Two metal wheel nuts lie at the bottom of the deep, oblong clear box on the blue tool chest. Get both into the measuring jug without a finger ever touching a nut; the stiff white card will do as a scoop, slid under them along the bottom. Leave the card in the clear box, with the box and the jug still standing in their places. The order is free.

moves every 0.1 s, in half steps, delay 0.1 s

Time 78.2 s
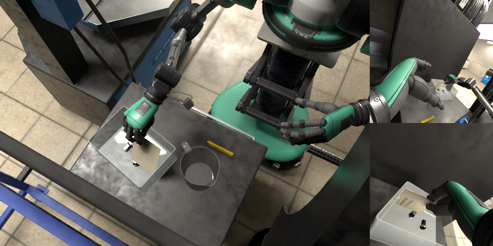C566 R459724337477591466440459432000t516542625i526551625m505554625r489545620l473551609e496726448 L562677336416538538551537578096t515512623i521394624m504394625r487393622l472396602e670728362

R497502497513498488500
R498502496515498486500
R497504497516498487500
R498504499515500489500t504532484i495484492m500489494r500499499
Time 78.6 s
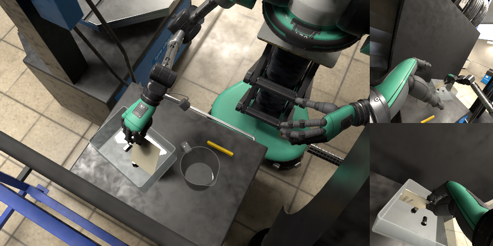C566 R459724337485595474437470428000t516542625i525552625m505554625r489545620l473551609e494724444 L562677336416538538551537578096t515512623i521394624m504394625r487393622l472396602e670728362

R497504497509500492500t504530485
R495506496t505533483i497480490m501488494
R494504495t507536480i501475487m502488494r500499499
R495504493t507538478i502474486
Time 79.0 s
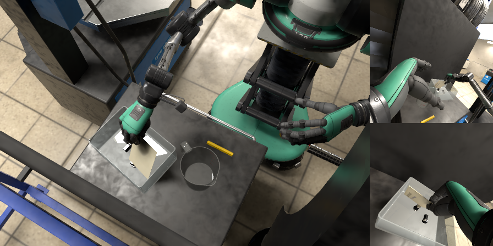C566 R458725337489597479437477426000t516543624i518553625m504553624r489544619l473551609e493722440 L562677336416538538551537578096t515512623i521394624m504394625r487393622l472396602e670728362

Rt505538478i499475486m500488493
Ri498476487r500501501
hold
hold
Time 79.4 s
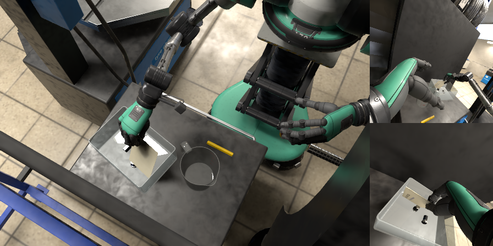C566 R458724336489597479436477426000t518542625i521552625m508553624r489544619l473551609e492722439 L562677336416538538551537578096t515512623i521394624m504394625r487393622l472396602e670728362

R505506504i498477487m497487492r500499500
R512506510
R515504516
R518502518t504539477i498475486m503491495r500501500
R514500515
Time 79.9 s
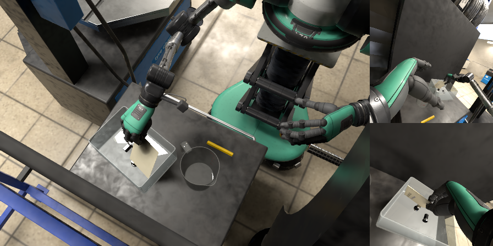C566 R459725338489597479437477426000t517543625i521553625m501552624r489543619l473551609e493723441 L562677336416538538551536578096t515512623i521394624m504394625r487393622l472396602e670728362

R508498507
R497494495
R490490487
R486486483t502532483i498479489m502491496
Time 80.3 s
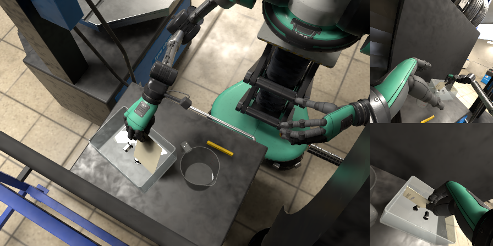C566 R461724339489597479437477426000t517543624i521553625m503552624r489544619l473551609e493723442 L562677336416538538551537578096t515512623i521394624m504394625r487393622l472396602e670728362

R484484481t501527487i498482491m502493497r500501500
R489488488
Rm501492496
Rt500527487i497483492
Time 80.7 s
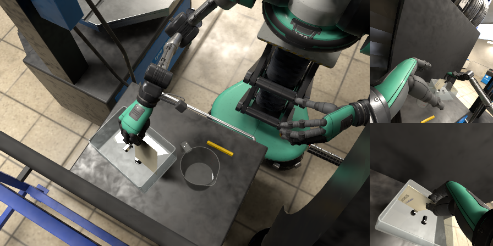C566 R458721336489597480436477426000t517543625i522552625m504553625r489545619l473551609e492721438 L562677336416538538551536578096t515512623i521394624m504394625r487393622l472396602e670728362

hold
R500498500
R500496500
R500492500502500501500
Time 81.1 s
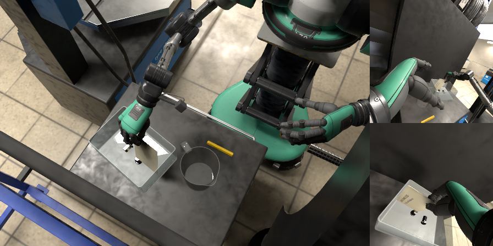C566 R458721336489597480436477426000t517543625i523553625m505553625r489545619l473551609e492721437 L562677336416538538551536578096t515512623i521394624m504394625r487393622l472396602e670728362

R495492496505504504500
R492496491508506509500
hold
R497498497502502504500
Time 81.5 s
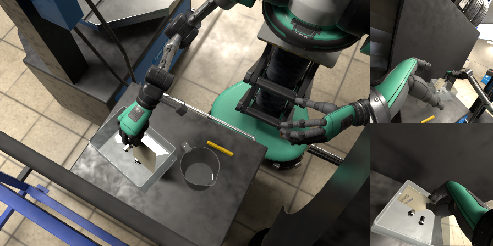C566 R457720335485597483435478427000t517543625i523553625m505553625r489545619l473551609e491720435 L562677336416538538551537578096t515512623i521394624m504394625r487393622l472396602e670728362

R499498502
hold
hold
hold
R500502500501500498500
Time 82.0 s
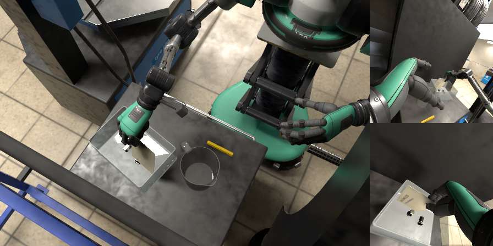C566 R457720335484597484435477427000t517543625i523553625m505553625r489545619l473551609e491720435 L562677336416538538551537578096t515512623i521394624m504394625r487393622l472396602e670728362

R502506501503500497500
R503506500
R500506500
R500506500
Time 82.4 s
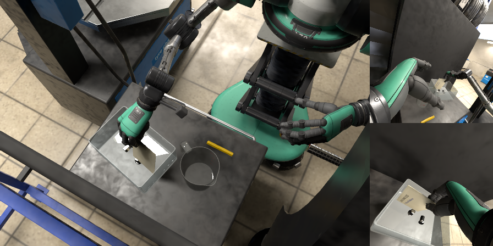C566 R457721335485598485435479427000t517543625i523553625m505553625r489545619l473551609e491720434 L562677336416538538551536578096t515512623i521394624m504394625r487393622l472396602e670728362

R500506500
hold
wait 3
R502502501
hold
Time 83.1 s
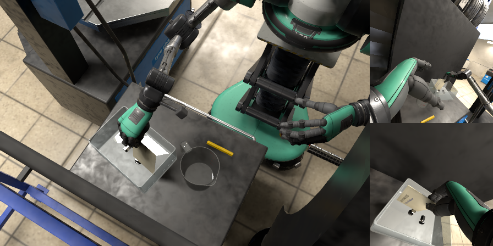C566 R457722335485598485435479427000t517543625i523553625m505553625r489545619l473551609e492720435 L562677336416538538551536578096t515512623i521394624m504394625r487393622l472396602e670728362

R499504502
R497506500r500501501
R500508500t500529486i497482491m500491495
R500510500t501533483i496480490m500490495r500499500
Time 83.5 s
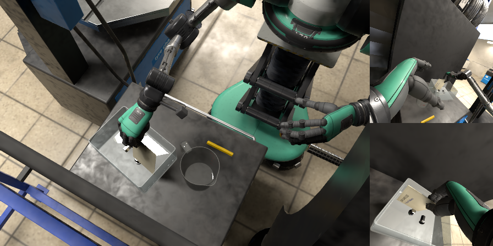C566 R457722335485598484435478427000t517543624i523553625m505553625r489546620l473551609e492721435 L562677336416538538551537578096t515512623i521394624m504394625r487393622l472396602e670728362

R500512500t502536480i497477488m500489494r500498499
Rt502537478i498475486m500488494
hold
Ri497476487
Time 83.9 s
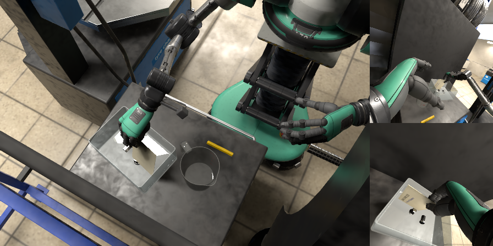C566 R457723335485598484435478427000t517543624i522553625m506553625r489544619l473551609e492721435 L562677336416538538551537578096t515512623i521394624m504394625r487393622l472396602e670728362

hold
hold
R498504499
R497500500
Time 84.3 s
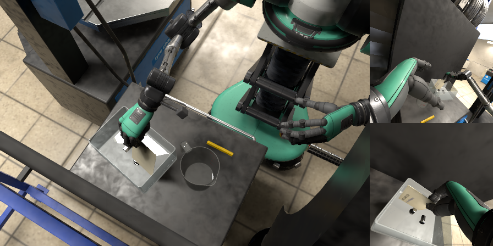C566 R457723335485598484435478427000t517543624i521553625m507553625r489544619l473551609e492721435 L562677336416538538551537578096t515512623i521394624m504394625r487393622l472396602e670728362

R498496499
R500494500
R500494500t502535481i497477488m498489494
Rt500527487i498481491m497491496r500501500
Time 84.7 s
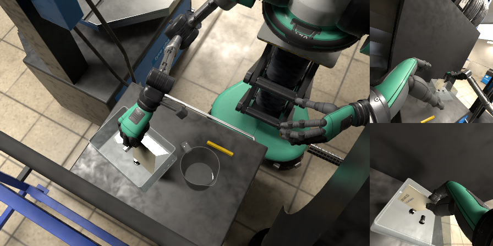C566 R457722335485598485435479427000t517543624i521553625m507553625r489544619l473551609e492720435 L562677336416538538551536578096t515512623i521394624m504394625r487393622l472396602e670728362

Rt500526487i498482491
Rr500501501
Ri499481491m501492496
R497500495
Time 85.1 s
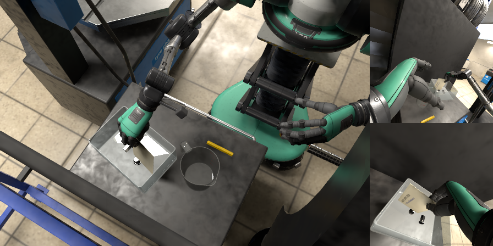C566 R457722335485598485435479427000t516543624i520553625m503552625r489545620l473551609e492720435 L562677336416538538551537578096t515512623i521394624m504394625r487393622l472396602e670728362

R492498491
R494500492
R498502496
R500502500t500526488i500480490
